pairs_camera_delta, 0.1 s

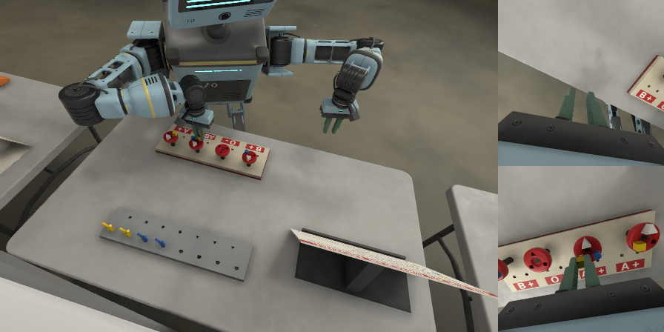R -190 -115 939, -5 62 78, -96 -25 13, 13. L 297 -134 896, -5 62 79, -100 -6 -2, 21. Base. Camera 788, 6 -62 -79

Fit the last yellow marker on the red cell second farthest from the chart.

R: position x=+0 y=+1 z=+4 grip=-12 | L: position x=+0 y=+0 z=+0 | base forward=+0 left=+0 turn_left=+0.0
